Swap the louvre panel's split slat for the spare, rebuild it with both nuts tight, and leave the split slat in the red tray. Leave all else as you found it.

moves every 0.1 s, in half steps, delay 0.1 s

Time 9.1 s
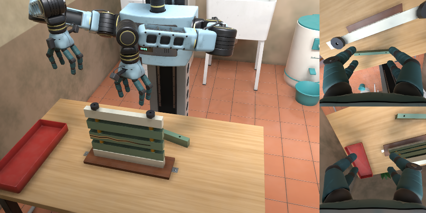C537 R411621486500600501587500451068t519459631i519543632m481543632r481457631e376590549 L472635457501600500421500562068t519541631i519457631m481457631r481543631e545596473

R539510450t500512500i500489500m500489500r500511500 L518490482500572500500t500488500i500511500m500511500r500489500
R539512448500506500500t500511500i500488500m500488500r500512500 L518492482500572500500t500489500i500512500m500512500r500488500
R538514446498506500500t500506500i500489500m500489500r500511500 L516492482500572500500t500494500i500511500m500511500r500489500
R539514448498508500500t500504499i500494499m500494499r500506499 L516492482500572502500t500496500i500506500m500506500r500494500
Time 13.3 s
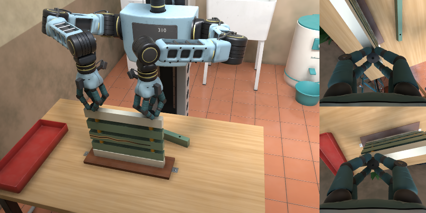C537 R438640453500600500592500461006t519490631i519511631m481511631r481488632e398592519 L486640439500600500565500576004t519510630i519490630m481490630r481510630e554601472

R502498504500352500500t500499500i500499500m500501500r500501500 L500498504498352500500t500483491i500525485m500525485r500474484
R502498504500352500500t500498501i500501501m500503501r500498501 L500496504498350500500t499485492i500520488m500521487r500479487
R501498506500350500500t500496501i500503501m500504501r500496501 L500496504498350500500t499487494i500518490m500519489r500482490
R500498504500350502500i500502501m500504502r500498501 L500494504500350502500t499488494i500516491m500515491r500487493
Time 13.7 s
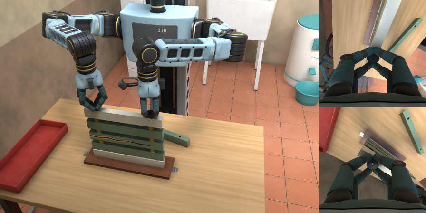C537 R438640453500600500584500554003t519490631i519510631m481508630r481490631e397595518 L486641439500600500474500596000t519507628i519495628m481496628r481503627e554599472

R498498504498350500500r500498501 L500494504500350502500t499489495i500515492m500514492r500489494
R498498502500352500500m500503501 L498496504500350500500t499490496i500514493m500513493r500488494
R498500502500352500500t499499501m500502501 L498496504500350500500t499491496i500513493m500512494r500489494
R500500504500352500500r500501500 L498496502500350500500i500512494m500511494r500490495e494484505
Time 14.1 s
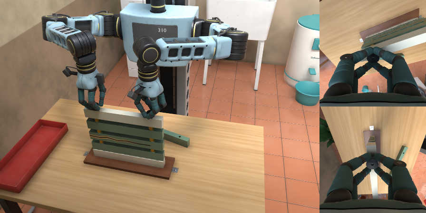C537 R438640453500600500522500598006t519489631i519511631m481512632r481488632e397597517 L486640439500600500413500550000t519507629i519495628m481495628r481504628e554598473

R500500504498352500500t500501500i500499499m500499499r500502499e500506498 L500496502500350500500t499493497i500510495m500509495r500492496
R500498504498352500500r500502499 L500496502500350500500t499495498i500508497m500507497r500495498
R502498502500350500500m500498499 L500496502500350500500t499496499i500506498m500506498r500496499
R500498502500350502500t500501499 L500496502500352500500t499497499i500505498m500505498r500497499
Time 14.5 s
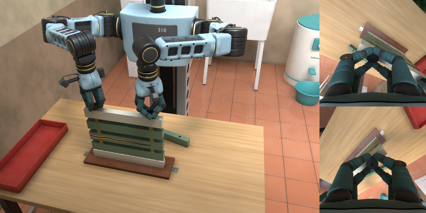C537 R438640453500600500430500572007t519489631i519512631m481511631r481488632e397598517 L486640440500600500411500454000t519507629i519494629m481494629r481504628e554595474

R500498502500350500500i500499500 L500496502500352500500t499498499i500504498m500503498r500498499
R502498504500352500500t499501500 L500498502500350500500t499499500i500502499m500502499r500499500
R502498504500352500500t499500500 L500498502500350500500t499500500i500501500m500501500r500501501
R500498504500352500500 L500498502500350500500i500500501m500500501r500502501
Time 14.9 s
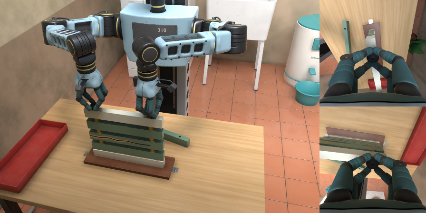C537 R438640453500600500400500502005t519490631i519511631m481511631r481489631e397600516 L486640440500600500469500405000t519508630i519493629m481493629r481504629e554594474

R500500504500350500500 L502498502500350500500i500499500r500503501
R500498504500350500500 L502498502500350500500i500499500m500499500e495482507
R500498504500350500500 L502498502500350500500t500501500i500499500m500499500r500503501
R500498504500352500500t499499501 L500498504500350500500
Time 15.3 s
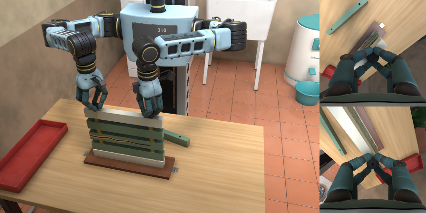C537 R438640453500600500435500424004t519490631i519511631m481511631r481489631e397602516 L486640439500600500554500416000t519508630i519492630m481493630r481505629e554592475

R500498504500352500500m500499500e502502498 L500498504498352500500t500501501i500499501m500499501
R500498504500360500500i500499500 L500498504498360500500r500503501
R500498504500400500500 L502498504500400500500
Rt500499500m500498499
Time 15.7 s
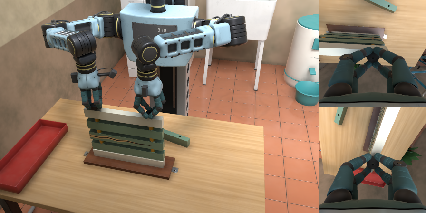C537 R438640453500600500517500401005t518490631i519511631m481512632r481489631e397602516 L486640439500600499599500488001t519509631i519492630m481492630r481506629e553588476

R500500504500482500500 L502500502500482500500
Rt500499500m500497499
hold
Rt500493500i500506499m500503499r500495500 Lt499501500r500502501
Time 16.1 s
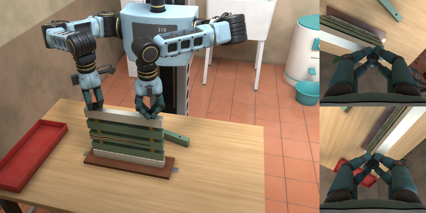C537 R438640453500600500539500408005t518489631i519511631m481512631r481489631e397602516 L486640439500600500599500511001t519509631i519492630m481491631r481507630e553587476

R500498502t500492500i500507499m500504499 L500498504498500500500t499502500i500498501m500498500r500504501
R500498502502500498500i500507499m500505499 Lt500505500i500494501m500495500r500507501
R502498502500500500500t500499500i500503500 Lt500507500i500492501m500493500r500508501
R502498502500508502500m500502500 L502498502502508500500t500506500m500493500r500508501
